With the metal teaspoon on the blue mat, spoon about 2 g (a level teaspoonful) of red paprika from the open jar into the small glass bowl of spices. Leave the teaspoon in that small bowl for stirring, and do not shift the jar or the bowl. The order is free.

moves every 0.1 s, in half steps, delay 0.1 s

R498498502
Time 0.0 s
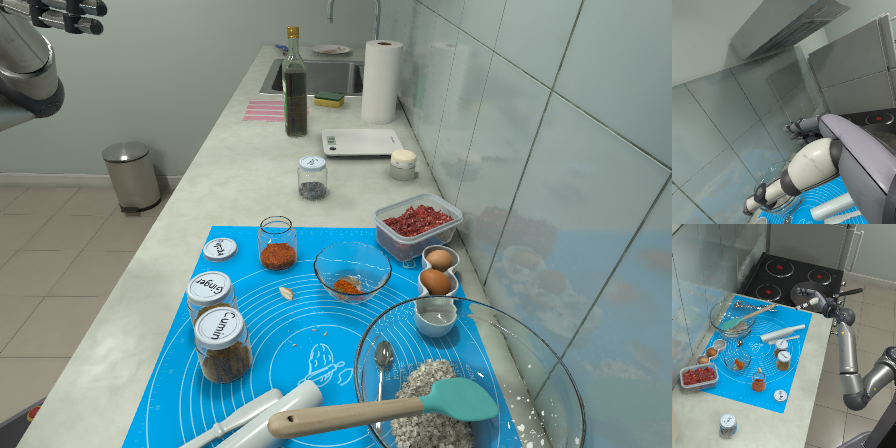C536 R455508346596522517518496402081t513490603i518589604m503590605r489590602e380551410

R498498500
R504502498504498500500
R513510495508498499500
R527518493514496500500
R540530489522492501500
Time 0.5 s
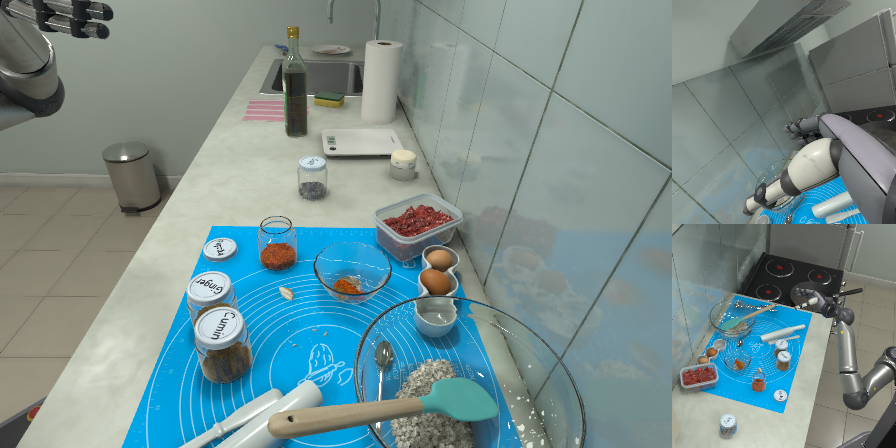C536 R456509345596521518519499402081t513490603i518589604m503590605r489590602e381551410

R554538486530490500500
R564552484538488501500
R573562481546486500500
R581574480557484499500
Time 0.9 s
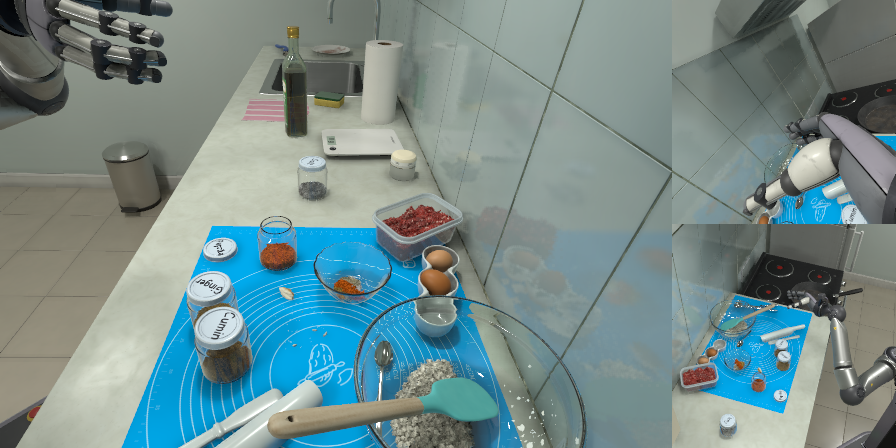C536 R466516343595517527525516404081t513490603i518589604m503590605r489590602e384549407

R585586478567484498500
R587596478579484495500
R587602482589484495500
R584606488600484492500
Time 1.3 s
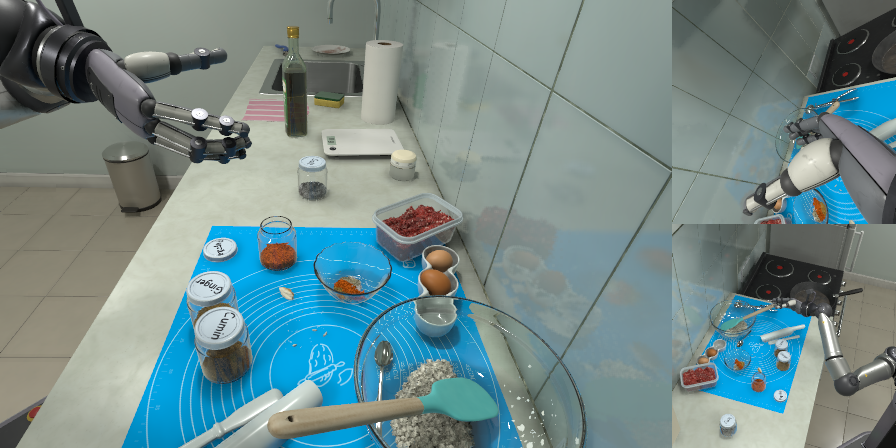C536 R480530340592502540533549420081t513490603i518589604m503590605r489590602e391545401

R579608493612484489500e547466441
R573606499622486487500e546464437
R566600504633490484500e544466433
R559590509641492481500e541468430
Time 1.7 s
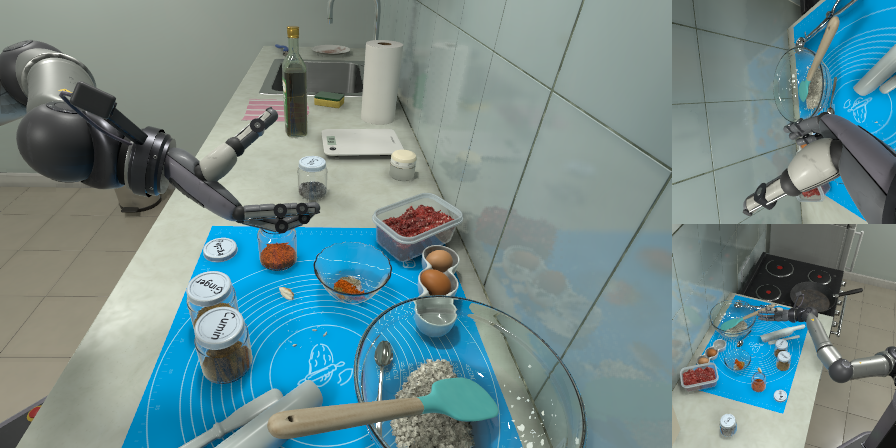C536 R493546338587470539544583466081t513490603i518589604m503590605r489590602e399540392

R553578512650496478500e539470426
R545566513656500475500e535470424
R537552512663504471500e531472423
R529540512665508468500e527476423
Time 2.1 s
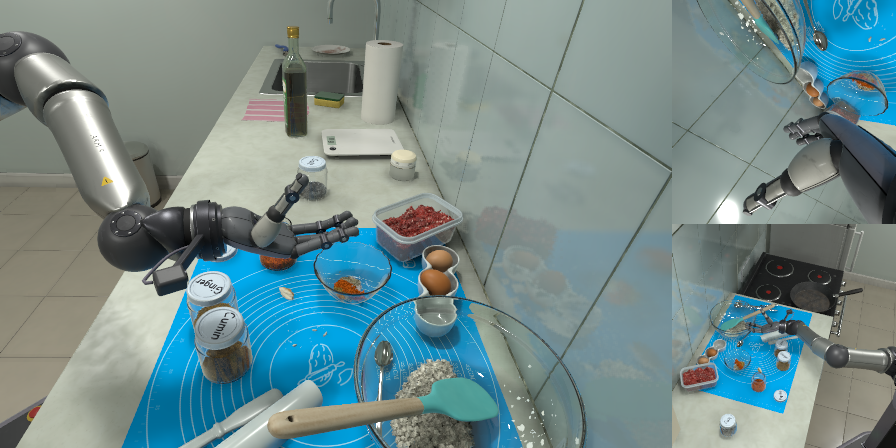C536 R502559338579439500556574538081t513490603i518589604m503590605r489590602e405535381

R521530507667512466500e523478424
R514524502669516466500e519480424
R508520499668520464500e515482425
R502518500665524466500e513484427
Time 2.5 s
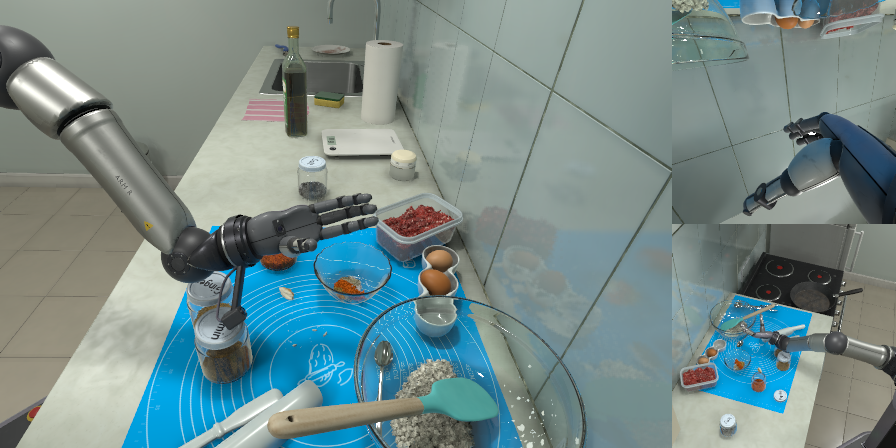C536 R506565337565454439569502572081t513490603i518589604m503590605r489590602e409532368

R496528502663528467500e512492431
R495530505657534465500e510498435
R492518513651534468500e505496438
R485510520645536471500e503496438
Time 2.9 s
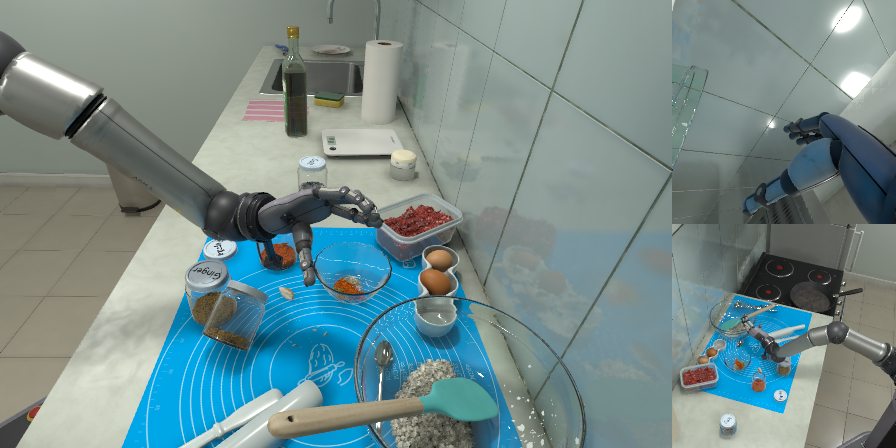C536 R506570336548513413571437530081t513490603i518589604m503590605r489590602e410529357

R483504526636534476500
R484500530625534481500
R488496533615532486500
R488492535602528488500
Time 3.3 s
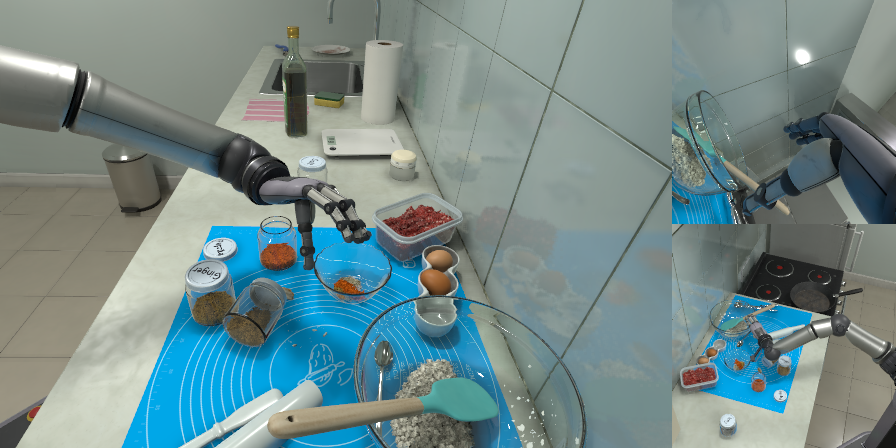C536 R503573341538567436560429462081t513490603i518589604m503590605r489590602e410528347

R488486535590526491500e499502460
R488484531577522493500
R489484527563518496500
R491484521551512498500
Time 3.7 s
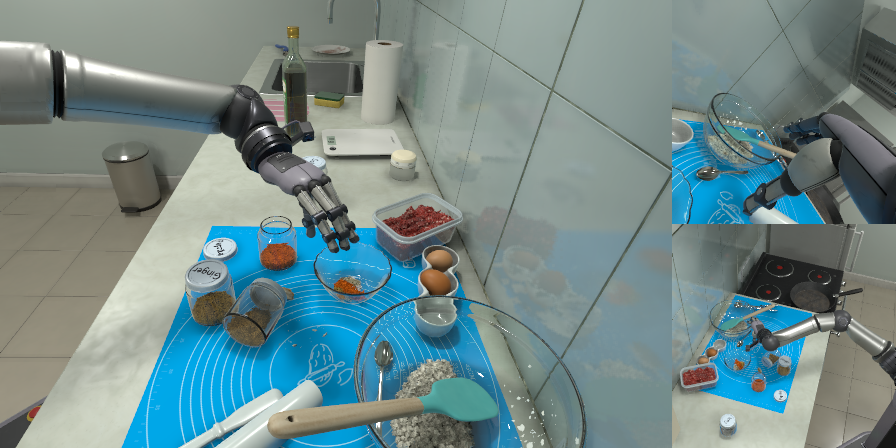C536 R502572348536589471548456424081t513490603i518589604m503590605r489590602e410528341

R494486517534508498500
R495490509520506500500
hold
R498496504504502500500
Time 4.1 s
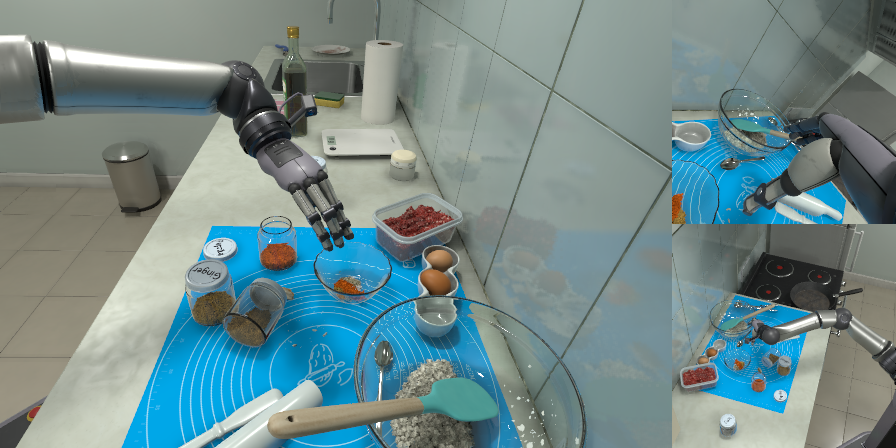C536 R501571351536592487543471415081t513490603i518589604m503590605r489590602e409528338

R498498502
hold
hold
hold
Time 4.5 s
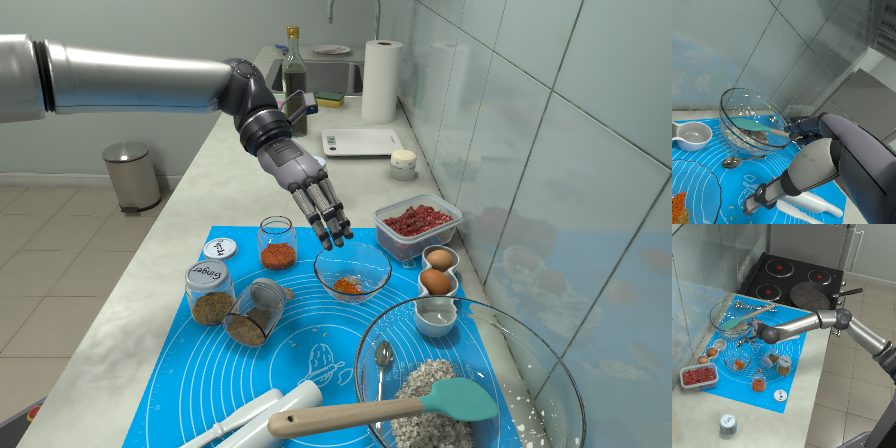C536 R501571351536593488543472414081t513490603i518589604m503590605r489590602e409528338

hold
R496496500
R494496501
hold
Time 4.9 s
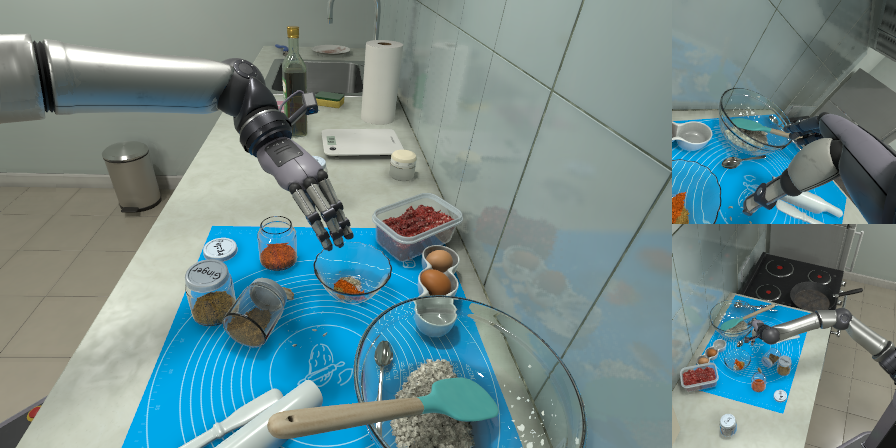C536 R501571351536593488543472414081t513490603i518589604m503590605r489590602e409528338

hold
hold
R498498500
hold
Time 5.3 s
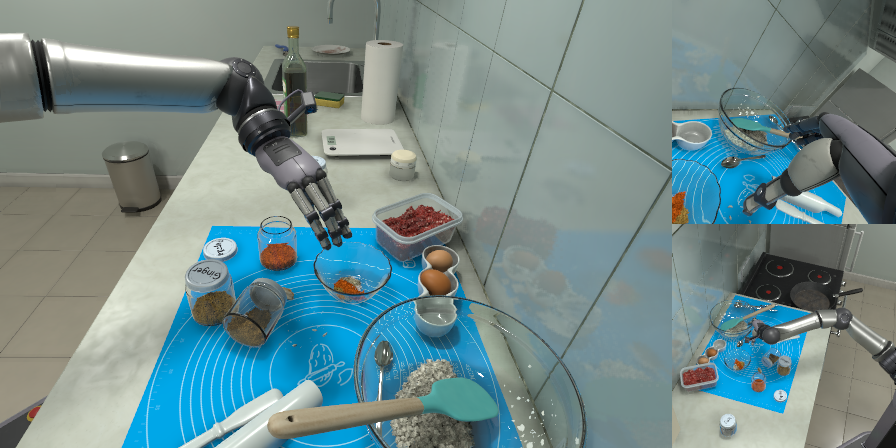C536 R501570351536593488543472414081t513490603i518589604m503590605r489590602e409527338

hold
R496498502500498502500t500501500i500499500m500499500r500499500
R490504503497490510500t500503501i500498501r500495500
R483510506495482522500t500517504i500491503m500494501
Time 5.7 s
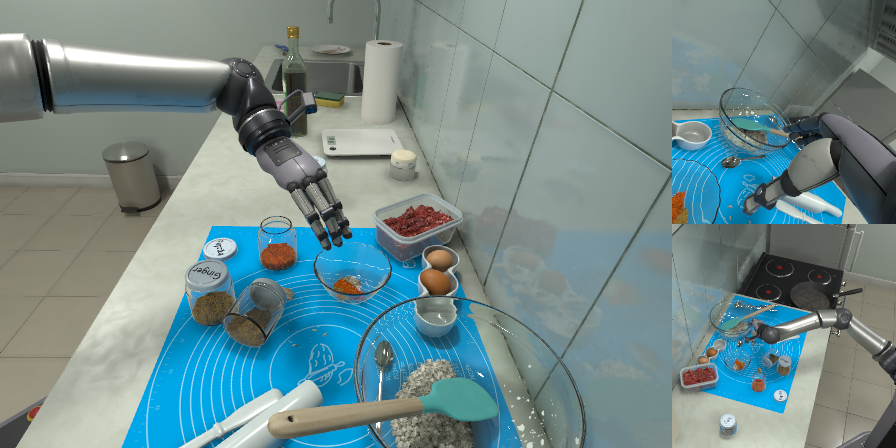C536 R501571351535593488543472414081t513490603i518588604m503589605r489589602e409527338

R479518508494476530500t500506501i500496501m500499500
R477520507494472536500t500516502i500491502m500496500
R477522507494472536500t501521501i499488502m500495501
R477524509492470535500t500493499i500503499m500498500
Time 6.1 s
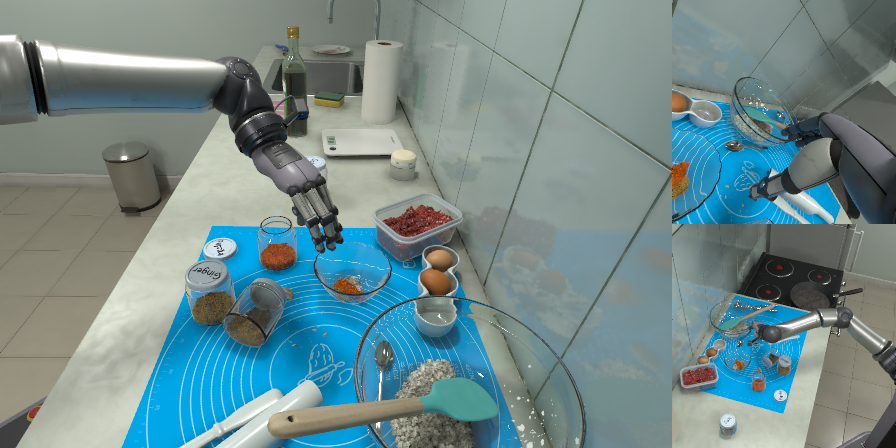C536 R497574352521597489558478422068t513503606i518580607m503586605r490585602e409527336

R475526509494470536500
R475526509494470536500m500502499
R475528509493472537500
R477530509491472537500
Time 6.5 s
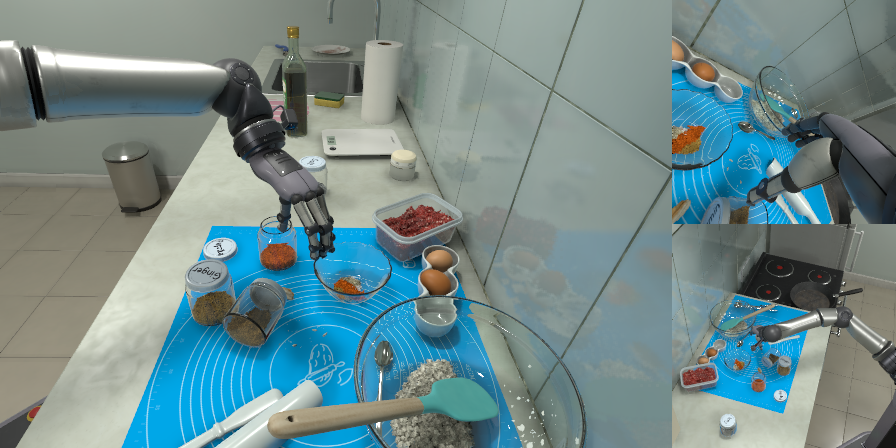C536 R493578353503599487574489434077t513496605i518584605m503584605r490585602e409528334

R477530509491472537500
R476532511492472535500
R475532509494472536500
R475534509494472536500
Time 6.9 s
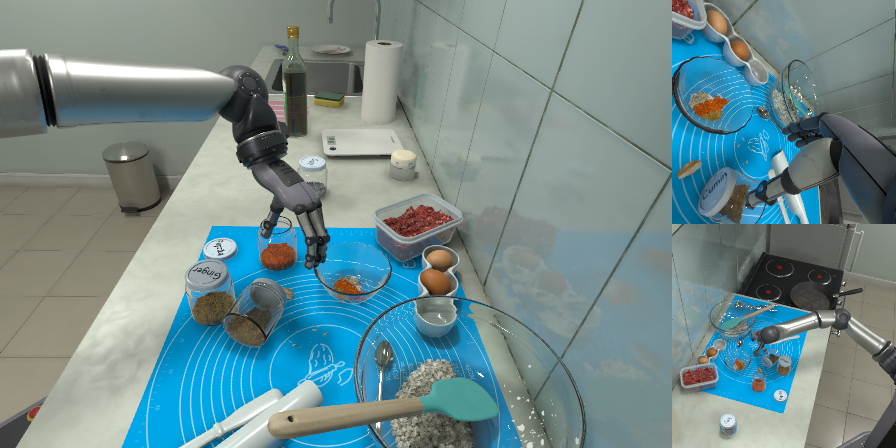C536 R489584355485597482584503446079t513494605i518585605m503585605r490585602e410530336

R474536511494472536500
R474538511494472536500
R474540511494470536500
R477538509494472534500
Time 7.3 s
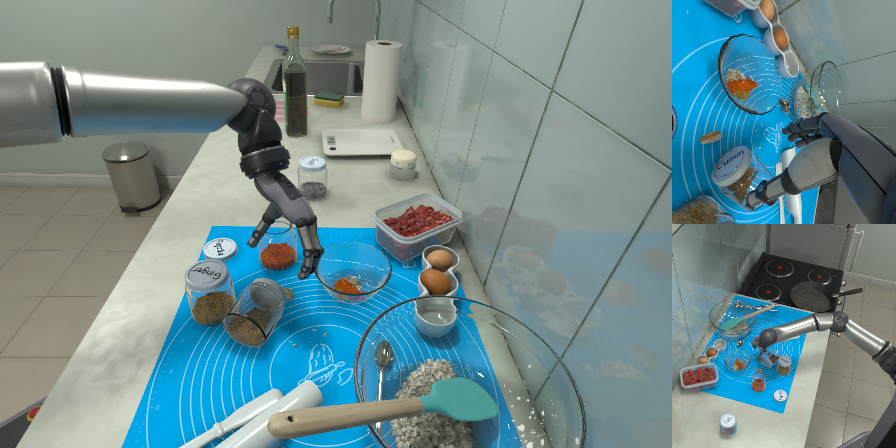C536 R485590356469592475590519460079t513494605i518585605m503585605r490585602e412533338

R483528506495480526500
R489514505
hold
hold
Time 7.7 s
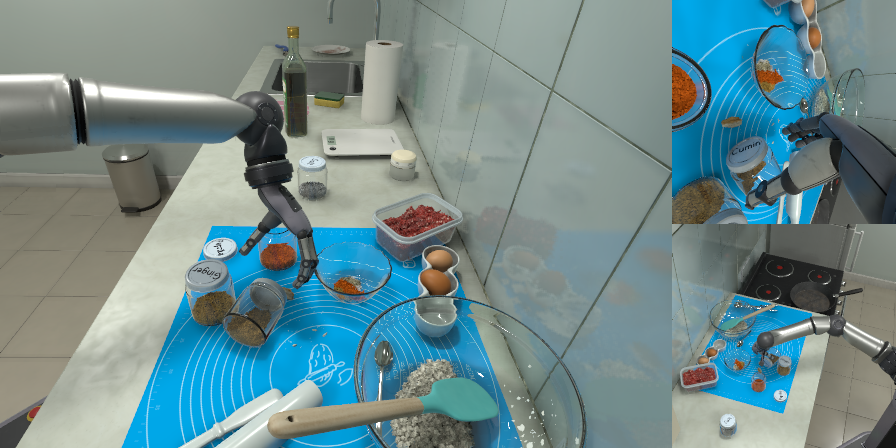C536 R482594357460586469590531469079t513494605i518585605m503585605r490585602e413536341

hold
hold
R496526500500498500500t500503501i500498501m500499500r500499500
R492552497500496500500t500508501i500495501m500497500
R491568495t500502500i500498500m500499500
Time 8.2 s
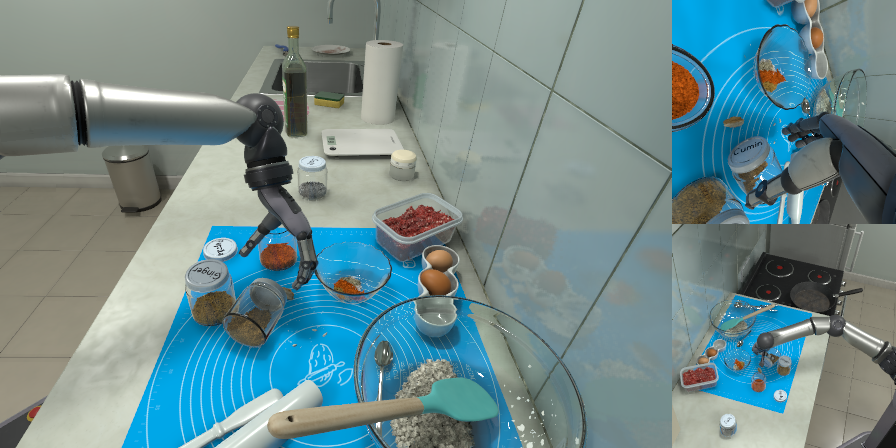C536 R482596357460586469590531470077t513495605i518584606m503585605r490585602e413536341

R487562492t500507501i500496500m500498500
R487548490t500495499i500503499m500501500
R487534492t500496499
R489522493
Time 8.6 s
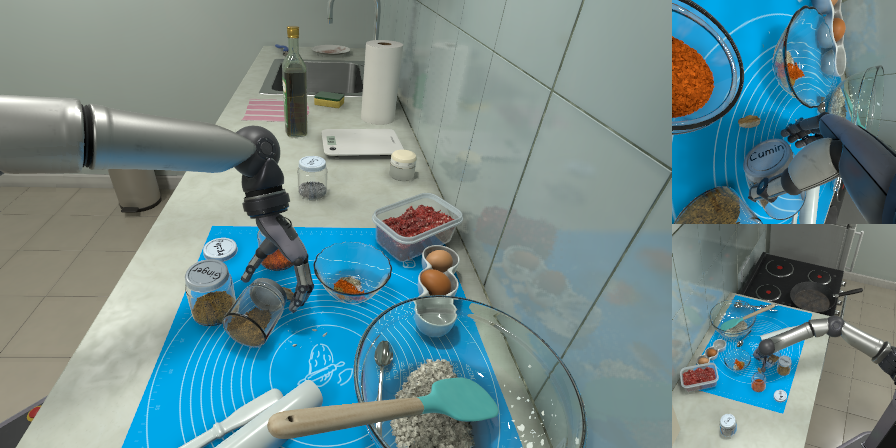C536 R481606356460586469590531471072t513499605i518582606m503583605r490584602e414539339

R491512495
R494506497
hold
hold
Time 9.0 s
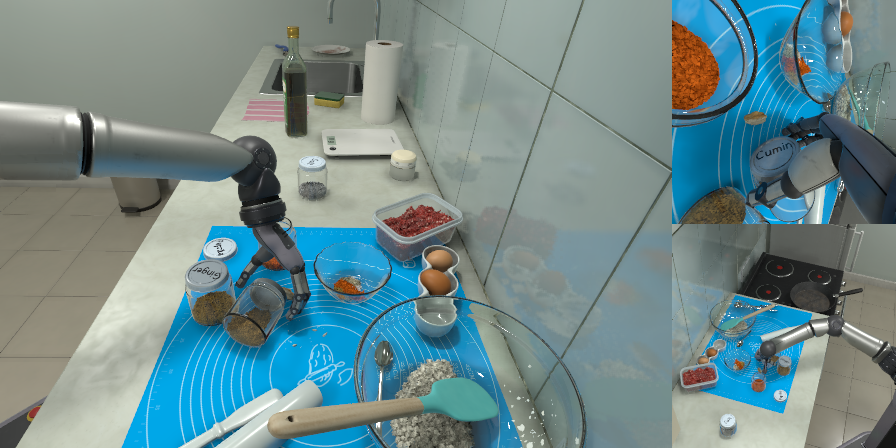C536 R480609355460586469590531471077t513495604i518584605m503584605r490584602e414540338

Rt500505500i500496500m500496500r500496500
Ri500495500m500495500r500495500
Rt500505500i500495500m500495500r500495500
Rt500505500i500495500m500495500r500495500
Rt500505500i500495500m500495500r500495500
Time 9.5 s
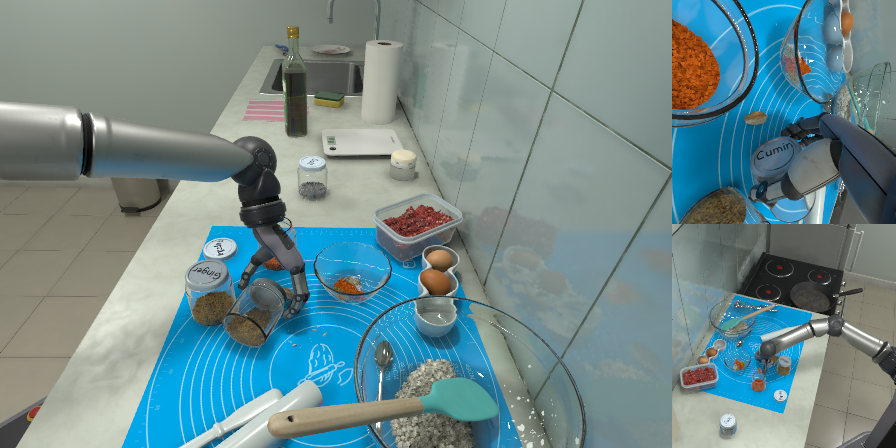C536 R480609355460586469590531471067t513500604i518579605m503580605r490580602e414540338

Rt500505500i500495500m500495500r500495500
Rt500505500i500495500m500495500r500495500
Rt499500500i500495500m500495500r499500500
Rt500501500i500499500m499500500r500499500
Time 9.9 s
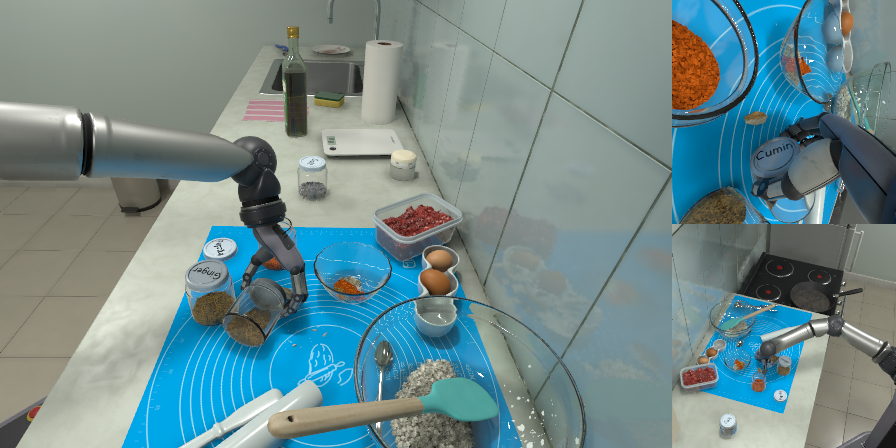C536 R480609355460586469590531471058t513504604i517574605m504575605r490575602e414540338

Rt500510500i500496500m500499500r500499500
Rt501520499i500493500m500497500r500498500
Rt501525497i500489499m500494499r500497500
Ri500488499r500496500
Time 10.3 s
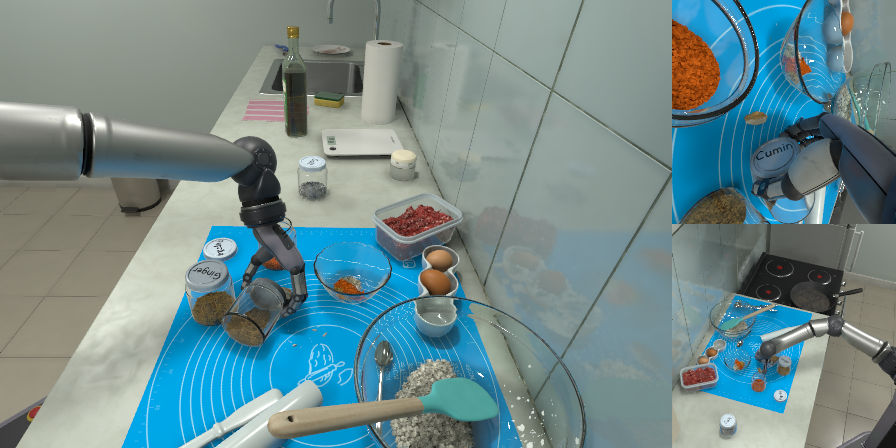C536 R480609355460586469590531471056t513505604i517573605m503574605r489575602e414540338

Ri500486499m500492499
hold
hold
hold
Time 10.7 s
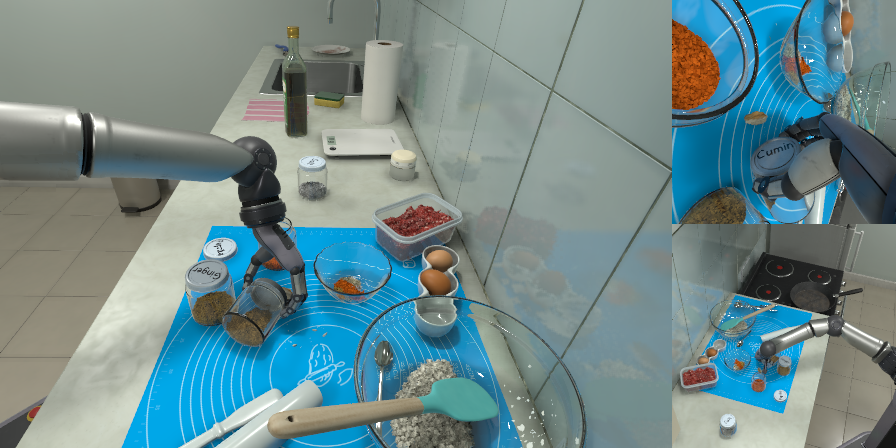C536 R480609355460586469590531471054t514506604i518573605m503573605r489575602e414540338

hold
hold
hold
hold
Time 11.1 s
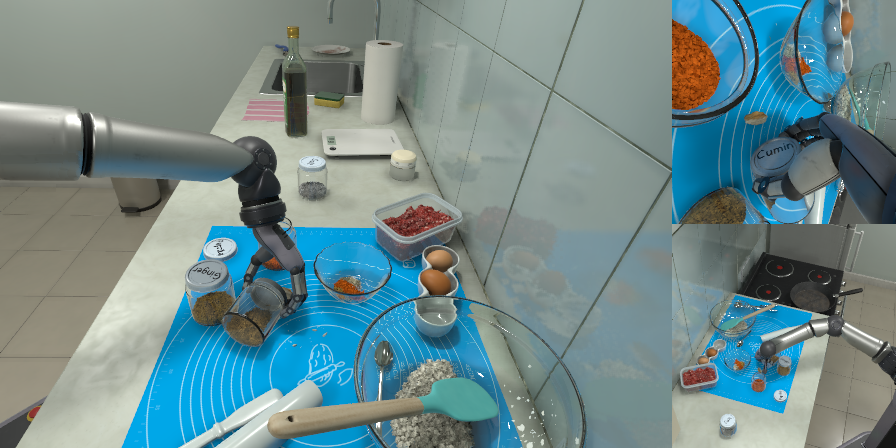C536 R480609355460586469590531471054t513506604i518572605m503573605r489575602e414540338

hold
hold
hold
hold
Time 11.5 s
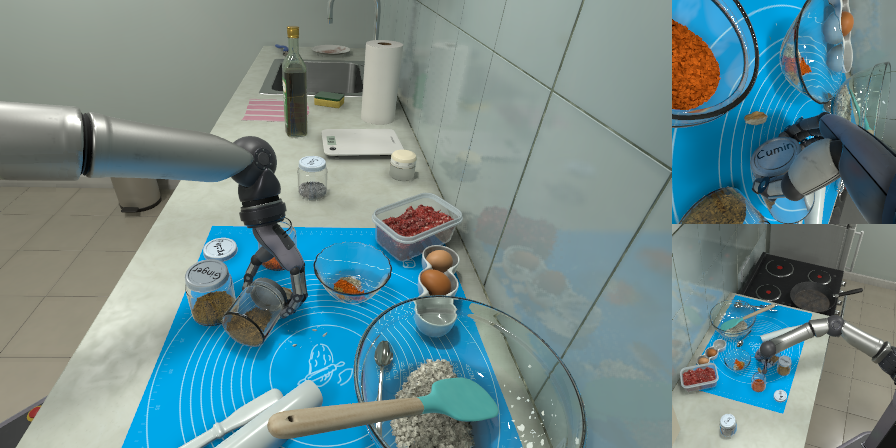C536 R480609355460586469590531471054t513506604i518572605m503573605r489575602e414540338

Rt499523497r501496500
hold
hold
hold
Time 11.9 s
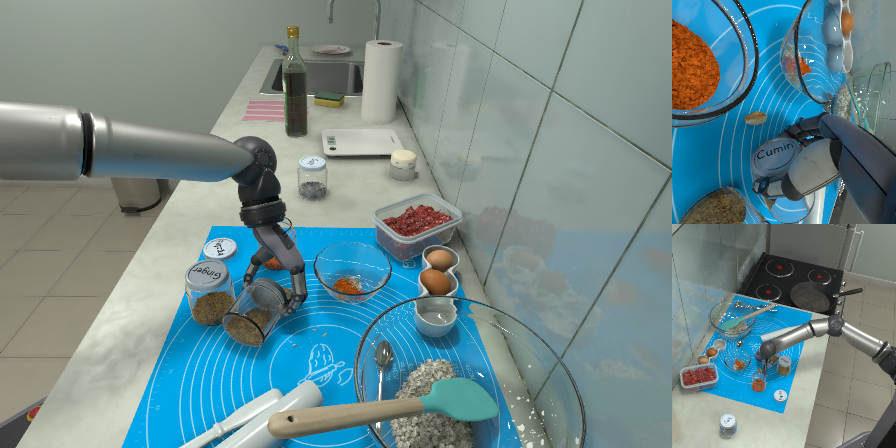C536 R480609355460586469590531471054t513506604i518572605m503573605r489575602e414540338

hold
hold
hold
hold
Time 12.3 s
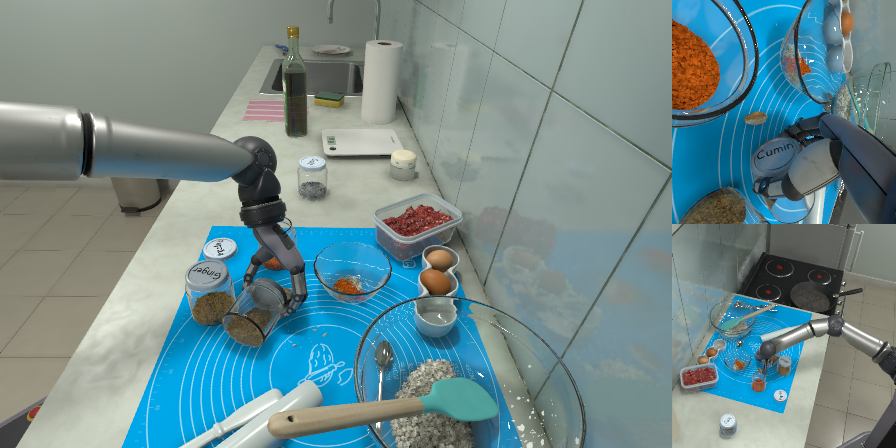C536 R480609355460586469590531471054t513506604i518572605m503573605r489575602e414540338

hold
hold
hold
hold
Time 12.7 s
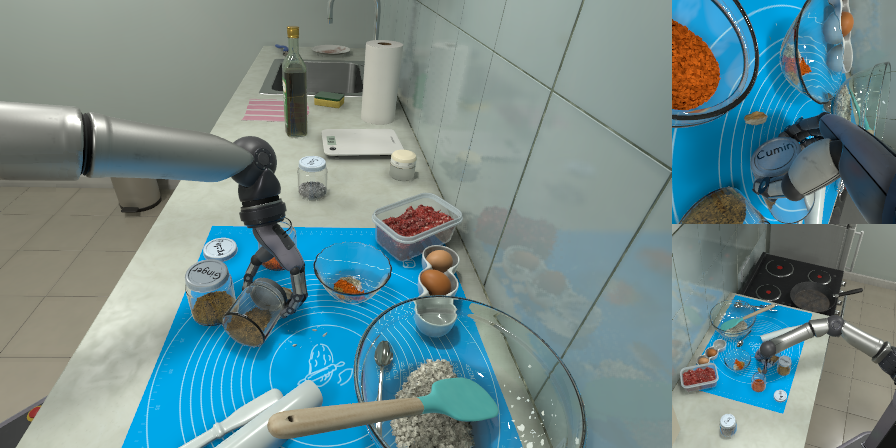C536 R480609355460586469590531471054t513506604i518572605m503573605r489575602e414540338

hold
hold
hold
hold
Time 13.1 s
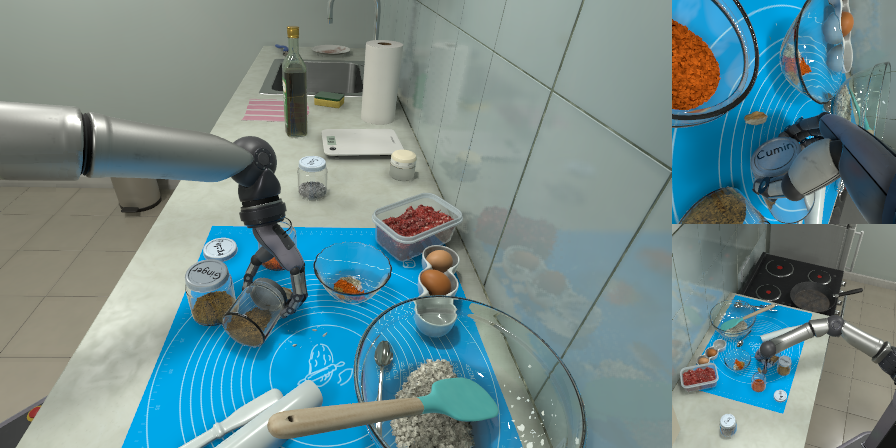C536 R480609355460586469590531471054t513506604i518572605m503573605r489575602e414540338

hold
hold
hold
hold
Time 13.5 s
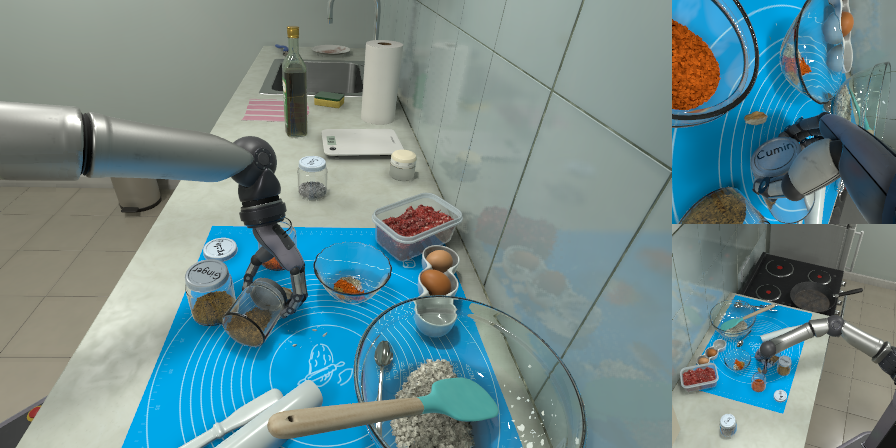C536 R480609355460586469590531471054t513506604i518572605m503573605r489575602e414540338

hold
hold
hold
hold
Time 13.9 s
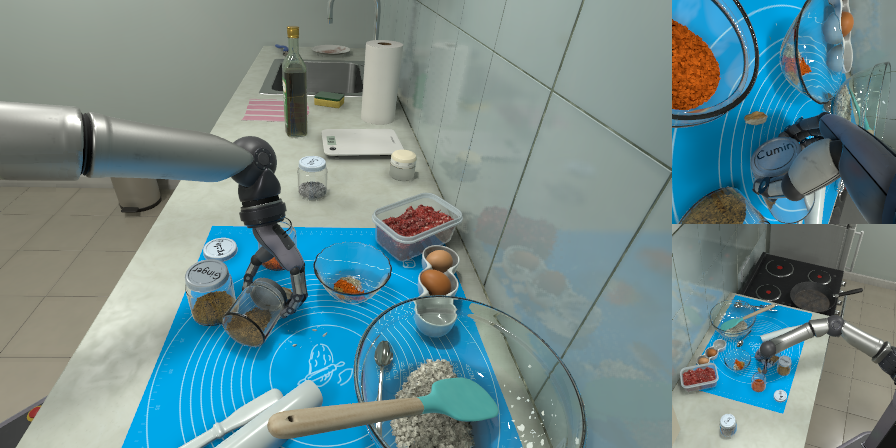C536 R480609355460586469590531471054t513506604i518572605m503573605r489575602e414540338

hold
hold
hold
hold
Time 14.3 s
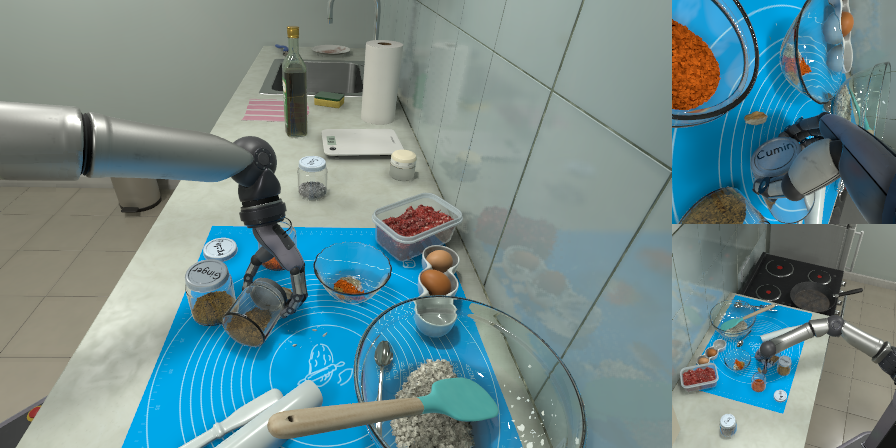C536 R480609355460586469590531471054t513506604i518572605m503573605r489575602e414540338

hold
hold
hold
R498492500
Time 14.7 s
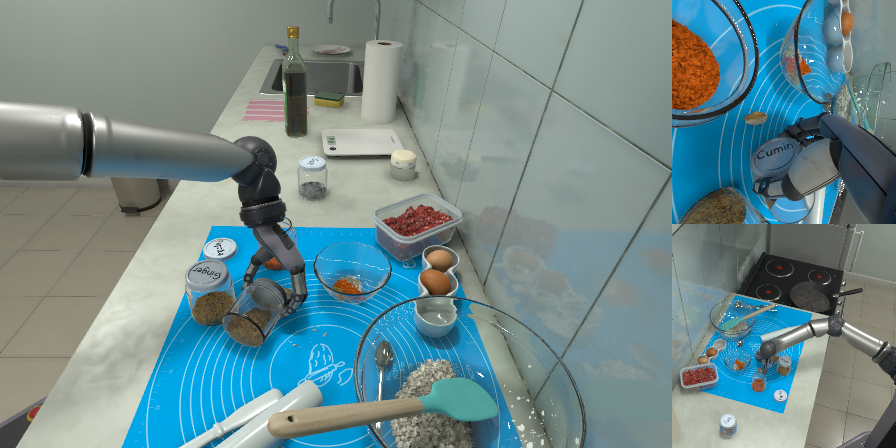C536 R480609355460586469590531471054t513506604i518572605m503573605r489575602e414540338

R498484498500502498500
R499470490509506489500
R500458480521512480500
R497456471527516473500
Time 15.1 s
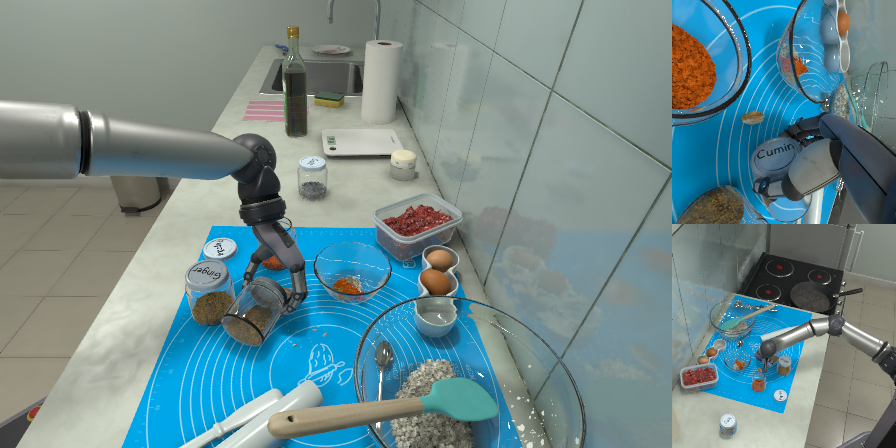C536 R480607355461587470591530470054t513506604i518572605m503573605r489575602e413539336

R494460469532518472500
R492466469532518472500
R491470473534518472500
R489474474534518472500t501521498i498488499m501493499r501496500e464586399
